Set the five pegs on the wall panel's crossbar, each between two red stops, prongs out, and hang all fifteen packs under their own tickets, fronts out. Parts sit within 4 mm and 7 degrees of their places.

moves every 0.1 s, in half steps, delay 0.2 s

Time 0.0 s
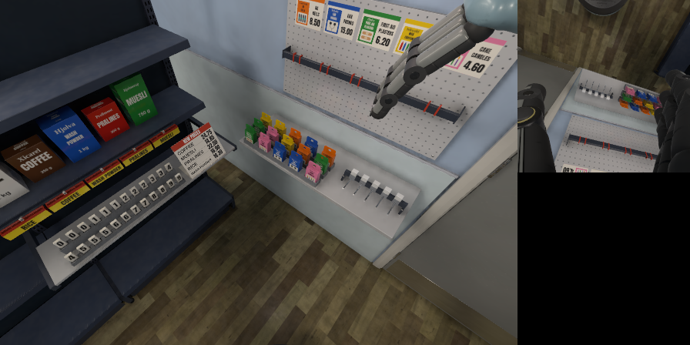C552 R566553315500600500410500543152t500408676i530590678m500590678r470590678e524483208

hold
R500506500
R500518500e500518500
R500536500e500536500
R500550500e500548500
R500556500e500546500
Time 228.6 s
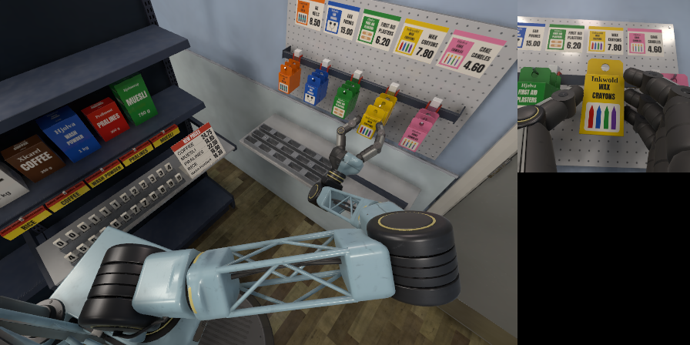C552 R587637403551437559576500434052t500461676i530534678m500537678r470537679e558597283

Rm500498499
R505498506499500498500t500501500m500498500
R515494517500500496500t500503500r500498500
R521494523500500496500t500505500i500499500m500497500r500497500
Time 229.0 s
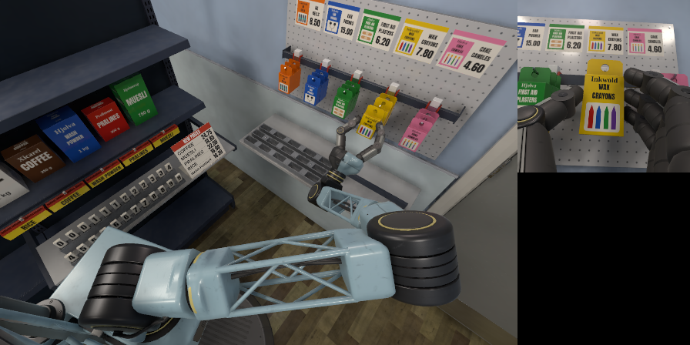C552 R587637403551437559575500434053t500461676i530534678m500537678r470537678e558597283

R521496525500500496500t500506499
R519500520t500505499
R517502516t500503499
R512508514t500502499r500498499
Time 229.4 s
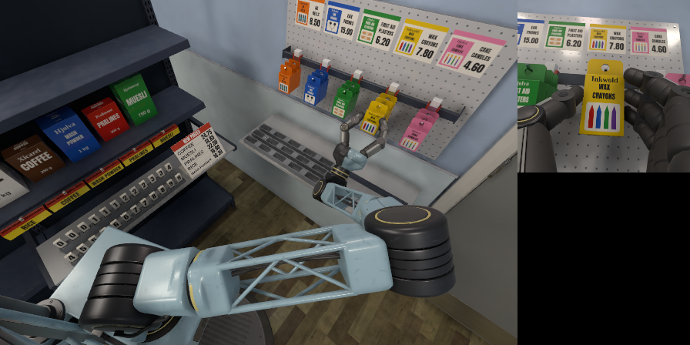C552 R591636408549436559575497434052t500462676i530534678m500537678r470537678e558598286

R507512510i500501500m500498499
R503514505t500501500m500499500r500499500
R501508502t500501500i500499500m500501500r500500501
Rt500500501i500501500r500501500
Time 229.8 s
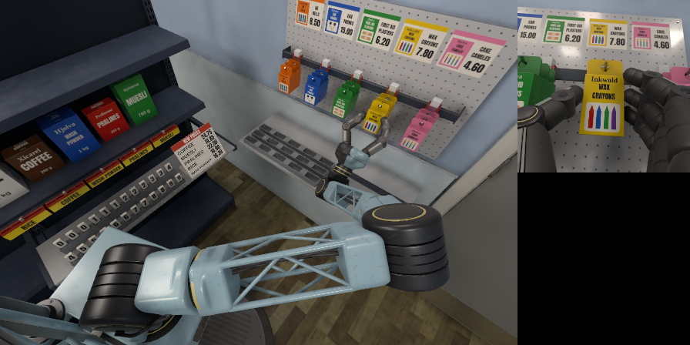C552 R593638410549436559575497434053t500461676i530534678m500537678r470537678e559600288

Rt500499500m500501500r500501500
Ri500502500m500501500r500501500
Rt500499500i500502500m500502500r500502500
Rt500496500i500505500m500505500r500505500
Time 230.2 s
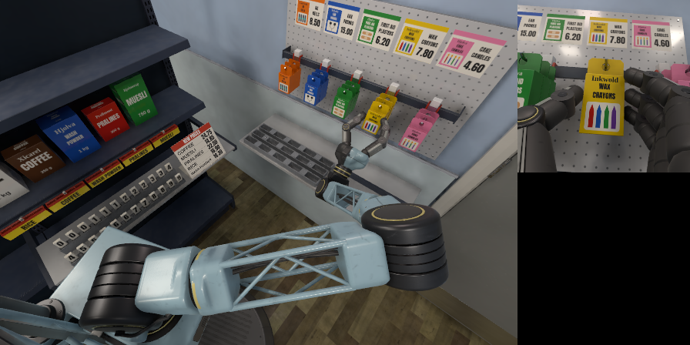C552 R593639410549436559575497434055t500460676i530535678m500539678r470538678e559601289

Ri500506500m500504500r500504500
R500500500m500502500
hold
hold
hold
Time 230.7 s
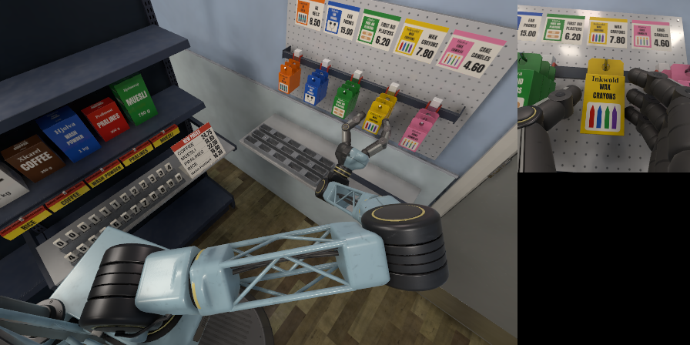C552 R593639410549436559575497434062t500457676i530540678m500542678r470542678e559601289

R490500489t500497500i500504501m500503500r500503500
R479500477t500493500i500507501m500506500r500506500
R466498459i500506500
R454498449t500499500i500500499m500500499r500500499
R444500438t500498500i500502500m500501500r500502500
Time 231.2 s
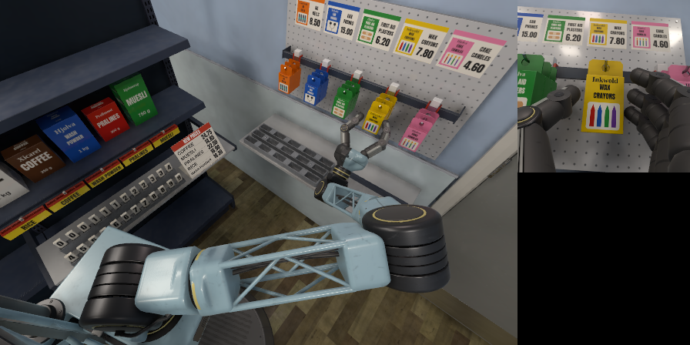C552 R591639408549436559575497434066t500454676i530544678m500544678r470544678e559600287

R442502433t500495500i500505500m500504500r500505500e504502440
R443500435t500491500i500509500m500509500r500509500e506522423
R450500440t500489500i500511500m500511500r500511500e507534420
R462498456t500489500i500510500m500511500r500510500e504530437
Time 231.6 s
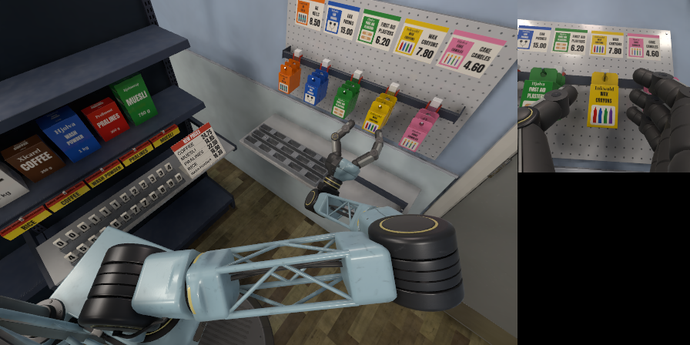C552 R581639397549437559575497434073t500451676i530547678m500547678r470547678e559597279

R475498472501498497500i500507500e502524454
R487500487e501516475
hold
hold
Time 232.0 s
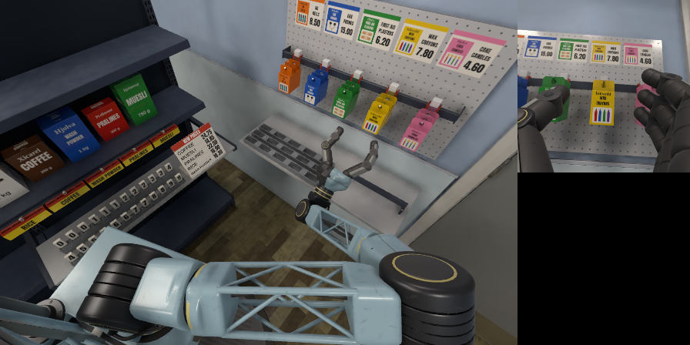C552 R573638388549436559575497434096t500439676i530559678m500559678r470559678e559603266

R500500500
hold
hold
hold
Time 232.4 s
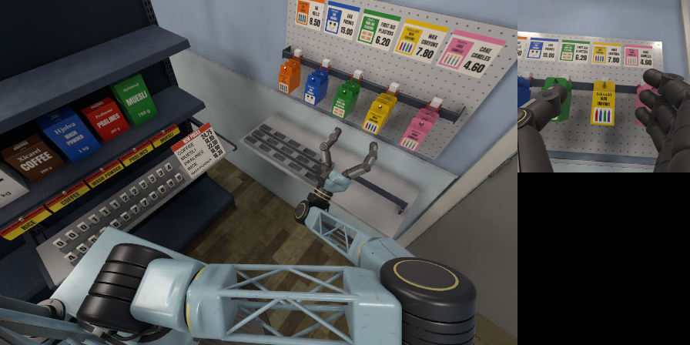C552 R572639387549436559576497435099t500438676i530560678m500560678r470560678e559604265

hold
hold
hold
hold
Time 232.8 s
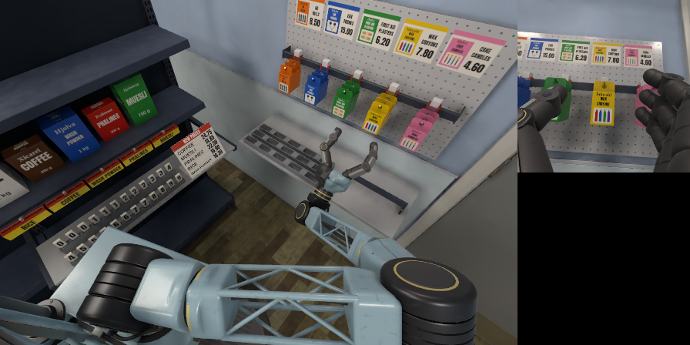C552 R572639387549436559576497435099t500438676i530560678m500560678r470560678e559604265

hold
hold
hold
hold
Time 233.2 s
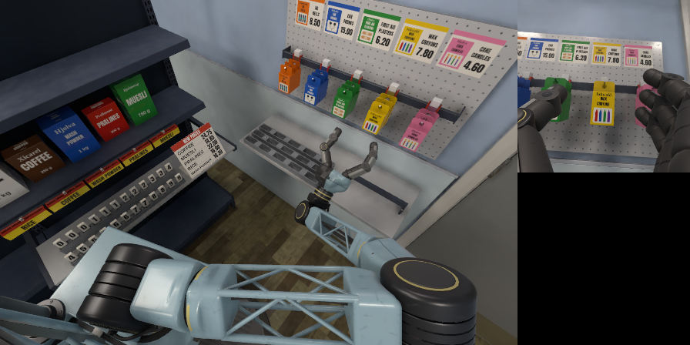C552 R572638387549436559576497435099t500438676i530560678m500560678r470560678e559604265

done
